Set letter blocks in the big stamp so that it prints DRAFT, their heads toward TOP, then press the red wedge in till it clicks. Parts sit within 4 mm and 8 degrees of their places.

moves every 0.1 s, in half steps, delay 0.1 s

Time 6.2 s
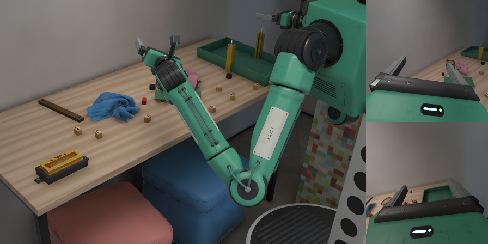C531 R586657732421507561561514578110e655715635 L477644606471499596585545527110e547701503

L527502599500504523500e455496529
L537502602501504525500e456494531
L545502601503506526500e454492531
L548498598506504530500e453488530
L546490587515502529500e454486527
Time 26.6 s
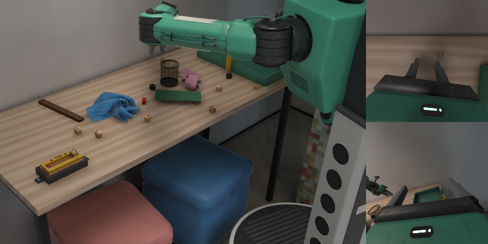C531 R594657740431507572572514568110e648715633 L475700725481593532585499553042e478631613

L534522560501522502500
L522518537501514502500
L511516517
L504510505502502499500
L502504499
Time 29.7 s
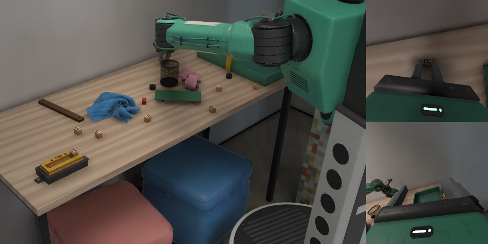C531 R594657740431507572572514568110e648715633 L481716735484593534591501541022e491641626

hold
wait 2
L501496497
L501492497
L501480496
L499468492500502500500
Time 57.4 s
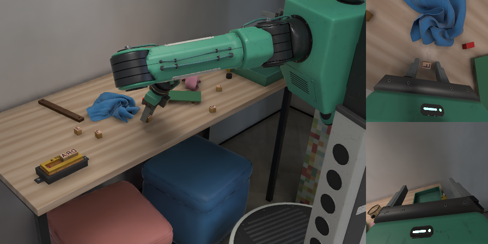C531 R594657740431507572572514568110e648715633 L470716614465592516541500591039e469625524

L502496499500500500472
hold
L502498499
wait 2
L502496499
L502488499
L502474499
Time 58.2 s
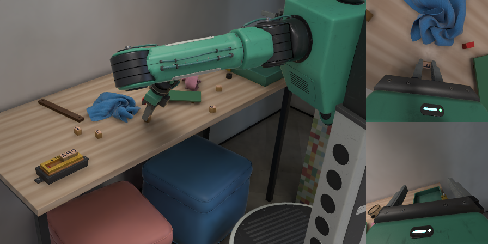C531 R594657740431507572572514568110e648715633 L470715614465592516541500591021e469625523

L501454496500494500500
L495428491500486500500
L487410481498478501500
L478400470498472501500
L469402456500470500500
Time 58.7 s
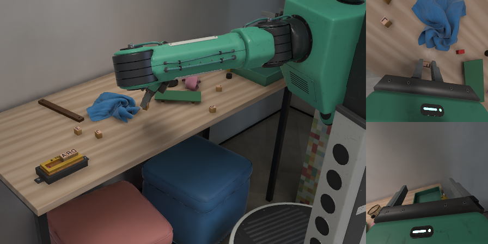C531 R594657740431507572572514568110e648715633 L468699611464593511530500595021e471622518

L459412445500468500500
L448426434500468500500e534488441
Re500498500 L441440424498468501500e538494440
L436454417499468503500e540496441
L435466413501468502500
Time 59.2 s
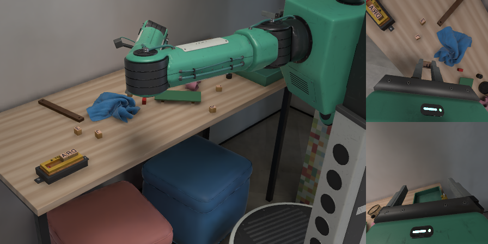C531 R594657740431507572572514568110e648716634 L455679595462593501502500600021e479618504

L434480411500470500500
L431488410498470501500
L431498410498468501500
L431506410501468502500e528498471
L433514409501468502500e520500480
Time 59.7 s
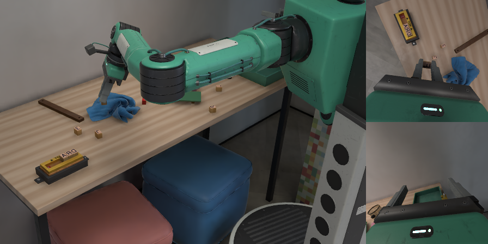C531 R594657740431507572572514568110e648715633 L436676571464593490474500596021e489615491

L433520409498468501500e515500484
L435526413498468501500e506500494
L437536414499470503500
L440542417501470502500
L444552420501468502500
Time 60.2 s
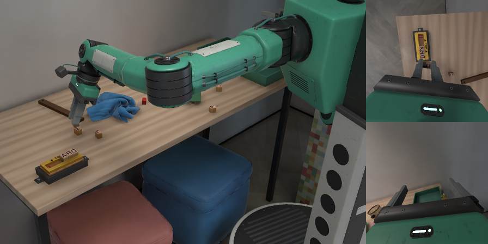C531 R594657740431507572572514568110e648715633 L418684549468593480448500585021e493615488

L453558434498470501500
L466556453498476501500
L482546473501484502500
L495530485501490502500
L501518496
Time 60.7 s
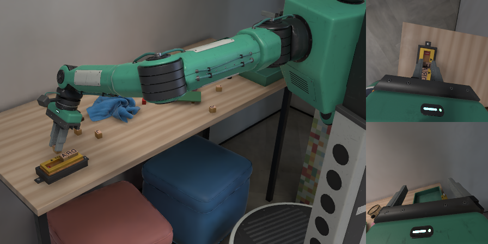C531 R594657740431507572572514568110e648715633 L408698535473592474430500572021e489615491

L503508501
hold
L502498499
hold
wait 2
L503512501e497506503
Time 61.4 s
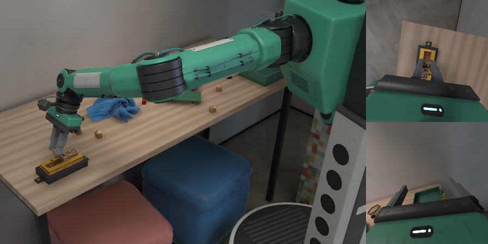C531 R594657740431507572572514568110e648715633 L408700535473592473430500571021e488615492

L505524502e491508510
L503524503e491506510
L504516501e494502506
L504512499e494502506
L503510501e494502506
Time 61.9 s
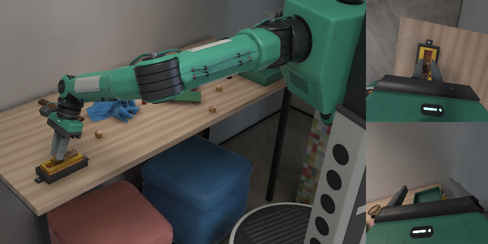C531 R594657740431507572572514568110e648715634 L409706536473592473430500571021e487616494

L503510501
L505508502
L504506501
L504504501
hold
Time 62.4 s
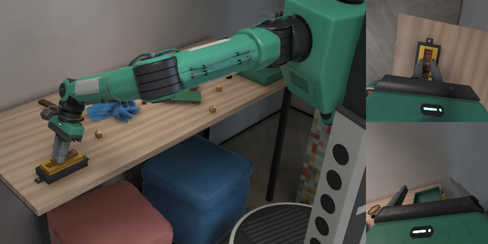C531 R594657740431507572572514568110e648715633 L409708536473592473430500571021e486616495

hold
L502500499500500500521
hold
hold
hold
hold
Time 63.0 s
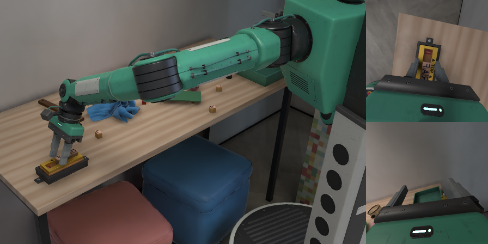C531 R594657740431507572572514568110e648715633 L409709536473592473430500571042e486616495

L504496499
L504490501
L507478508
L516470526500508500500
L528468549500518500500
L541470572500528500500
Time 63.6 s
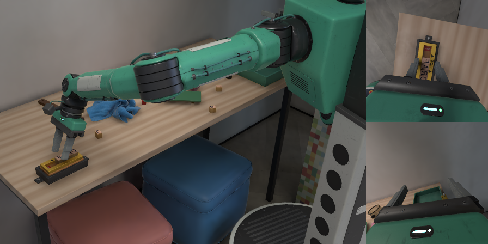C531 R594657739431507572572514568110e648715633 L411705540472592474433500574042e487616494

L550474586500534500500
L557480592500536500500e494504506
L560486591500538500500e490508512
L562488590500538500500e486508516
L564490590500538500500e483506519
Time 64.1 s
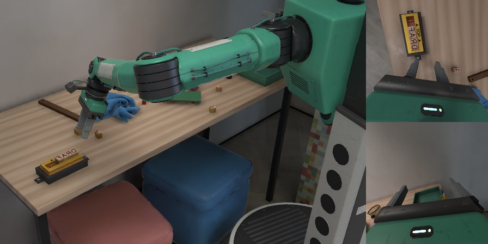C531 R594657740431507572572514568110e648715633 L425700562465592484459500591042e486616494

L564492590500538500500
L566492589502538499500
L568494588502538499500
L570496588500538500500
L572496587500538500500
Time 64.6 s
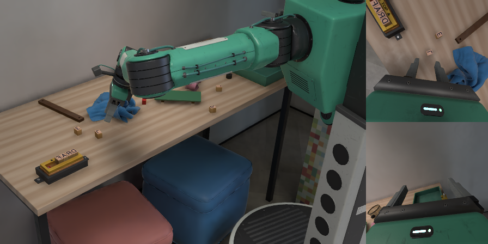C531 R594657740431507572572514568110e649715633 L442698586461592497492500600042e481617500

L572496587500538500500
L573498584502538499500
L575498584502538499500
L577498583500538500500
L577498583500538500500
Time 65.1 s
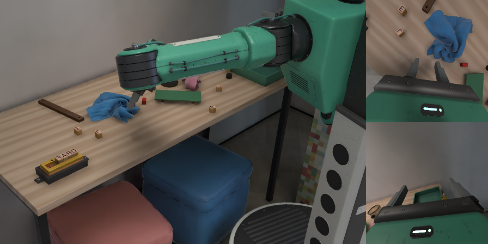C531 R594657740431507572572514568110e648715633 L461698608463592510527500596042e474619513

L576500581500538500500
L578502580502538499500
L580502580502538499500
L581500577500538500500e475514583
L583502576500538500500e477510591
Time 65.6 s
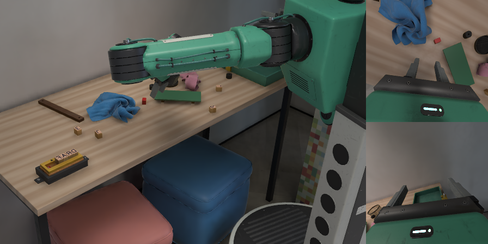C531 R594657740431507572572514568110e648715633 L481699630468592523558500582042e466625532

L583502576500538500500
L585504576500538500500
L584504574502538499500
L585504571502538499500
L587504571500538500500e504516599
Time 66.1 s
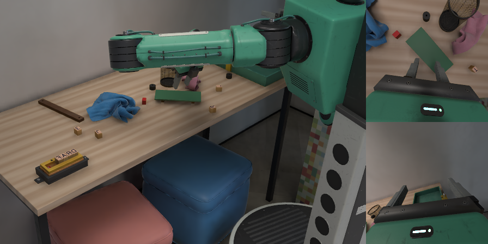C531 R594657740431507572572514568110e648716633 L502700650478592532582500557042e462629556

L589506570500540500500e509512601
L589508570502538499500e512508598
L588508568502538499500
L589510566500538500500
L584512557500536500500
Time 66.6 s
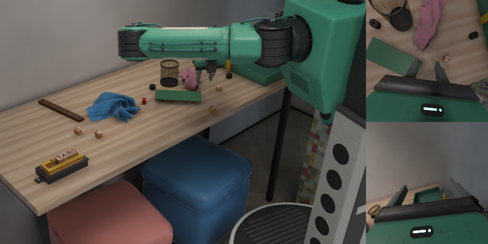C531 R594657740431507572572514568110e648715633 L525703668490592538597500525042e465632582

L570512547502528499500
L550510533502520499500e517506547
L533508520500512500500
L519506510500506500500
L510504503
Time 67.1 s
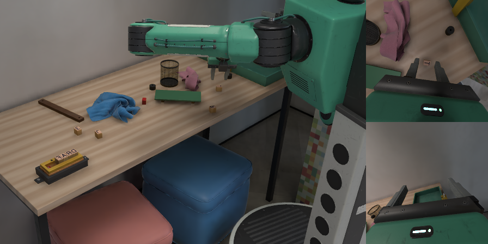C531 R594657740431507572572514568110e648715633 L539706678497592539600500506042e471635598

hold
hold
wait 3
L499500498
hold
hold
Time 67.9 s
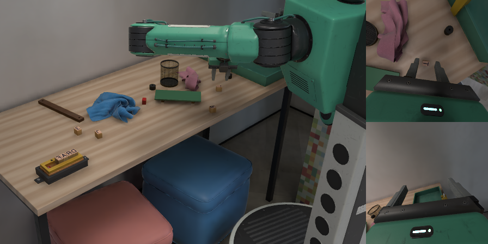C531 R594657740431507572572514568110e648715633 L540707678498592539600500505042e471636599

hold
L502508499
L501518497
L501530497
L501534497
L501528497
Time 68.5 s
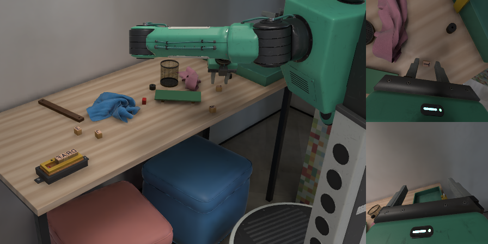C531 R594657740431507572572514568110e648715633 L540712678498592539600500505042e472638599

L501518497
L501510497
L502506499
hold
hold
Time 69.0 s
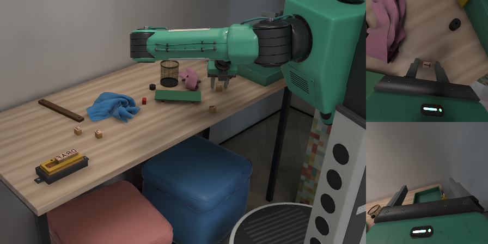C531 R594657740431507572572514568110e648715633 L539716678498592539600500505042e472641599

hold
L502496499500500500460
L503496501500500500460
L503498501500500500460
hold
L502498499
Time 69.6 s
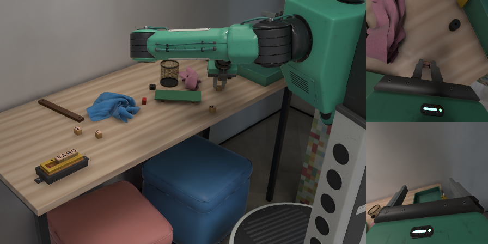C531 R594657740431507572572514568110e648715633 L540716678498592539600500505021e472641599

L501494497
L499482496
L492470495500498500500e494480494
L474454482500488500500e486470478
L454444466500478500500e477466455
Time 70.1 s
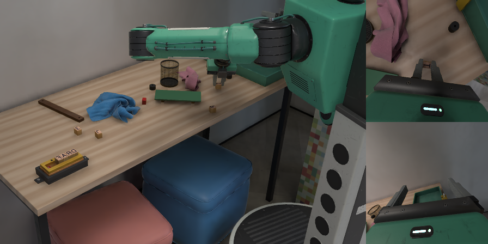C531 R594657740431507572572514568110e648715633 L538712677497592539600500507021e472639598

L434444452500470500500e471468432
L421452441500464500500e473472418
L414462433500462500500e474476405
L413468429498462501500e480478403
L414474427498462501500e486480403
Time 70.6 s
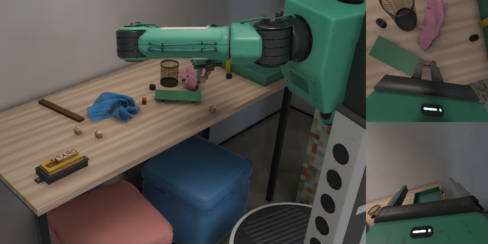C531 R594657740431507572572514568110e648715633 L519699663487592537593499536021e464631579

L414476427500462500500e494484400
L415482424500462500500e500486398
L415484424498462501500e503484401
L415486422499462503500e508482404
L417486422499460503500e512484402
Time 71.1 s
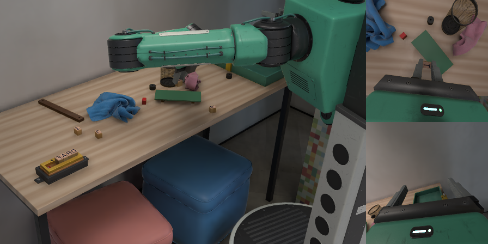C531 R594657739431507572572514568110e648715633 L495695644475592529576499565021e462626552

L420486420500460500500e519486404
L422490418500462500500e524488408
L421492416498462501500e525486415
L421492416499462503500
L422494418501462502500
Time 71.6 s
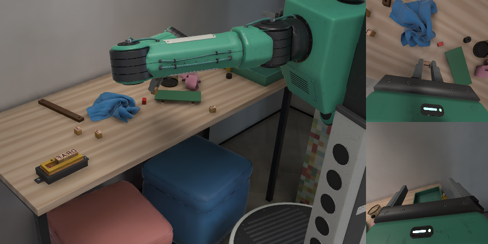C531 R594657739431507572572514568110e648715633 L473692622467592519548500587021e468622526

L423496415500462500500
L424496413500462500500
L426496412498462501500
L428496411498462501500
L428498411499462503500e529496451
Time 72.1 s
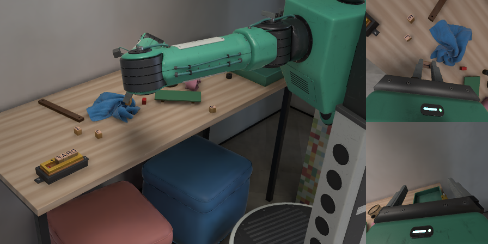C531 R594657739431507572572514568110e648715633 L453692600462592506516500599021e477619507

L430500411501462502500
L431500410500462500500
L433502407500462500500
L433504407498462501500
L436504404498462501500e518502479
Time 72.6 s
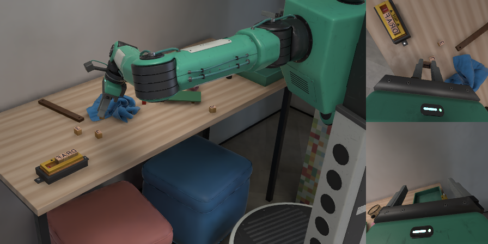C531 R594657740431507572572514568110e648715633 L433693576462592493481500598021e485617496

L436504406499462503500
L438508405501462502500
L442510404500462500500
L441512402498462501500
L447516404499462503500e498506501
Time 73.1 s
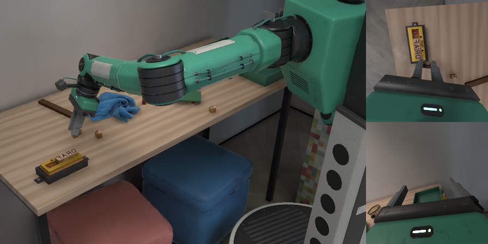C531 R594657739431507572572514568110e648715633 L416695551467592481449500586021e489616492

L456518420499468503500
L469518437501476502500
L481516460500484500500
L492512477500490500500
L497506491
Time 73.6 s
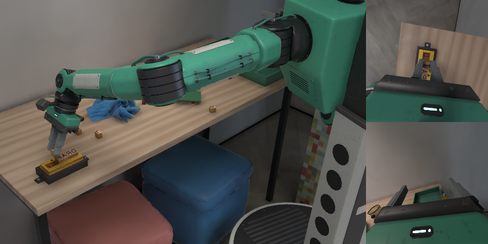C531 R594657739431507572572514568110e649715633 L407701535472592473430500572021e488617492

L501504496
hold
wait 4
L504496501
hold
hold
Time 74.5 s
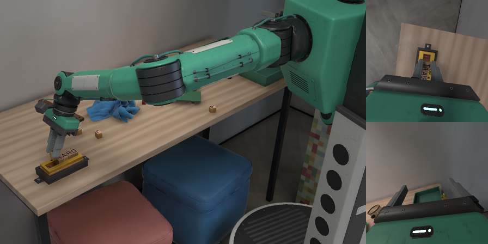C531 R594657740431507572572514568110e649715633 L407702534472592473430500571021e488617492

hold
L499498496
L497502492
L497508492
L501512496
L502512499
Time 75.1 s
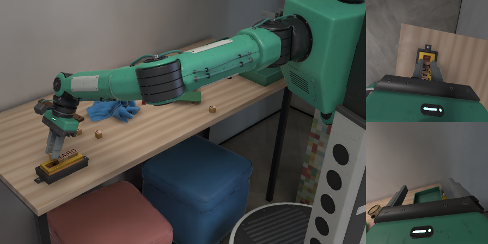C531 R594657739431507572572514568110e649715633 L406703533472592473430500571021e488617493

L503512501
L503512501
L504510501
L504508501
L504506501
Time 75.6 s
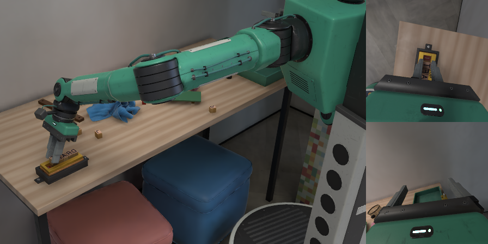C531 R594657740431507572572514568110e649715633 L406707533472592473430500571021e487617494

L504506501
L503504501
L502502499
hold
hold
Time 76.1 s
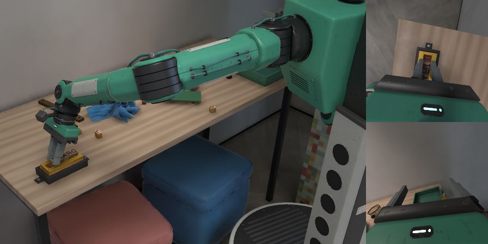C531 R594657740431507572572514568110e649715633 L406708533472592473430500571021e486617495

L504500499498500501521
hold
hold
hold
hold
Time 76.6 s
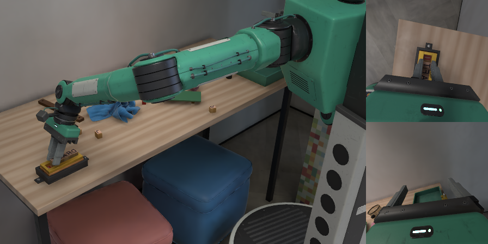C531 R594657740431507572572514568110e648715633 L406709533472592472430500571032e486617495

L502496499
hold
L502494499
L503488501
L506478506
L515468524500504500500e504508494
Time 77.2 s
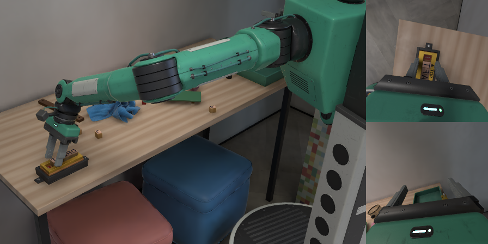C531 R594657740431507572572514568110e648715633 L406707534472592472430500571042e486617495

L528462549500510500500
L537464574500516500500
L547472589500518500500
L550480599500520500500
L553486600500520500500
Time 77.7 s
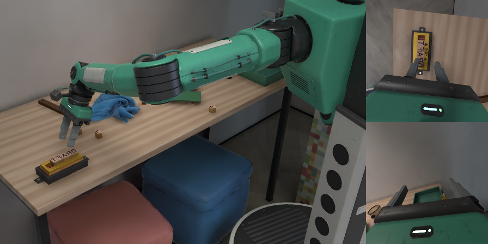C531 R594657740431507572572514568110e648715633 L415700550469592476439500579042e486617494

L553490600500520500500
L553494600500522500500
L553494600500522500500
L555496599500520500500
L555498599502520499500
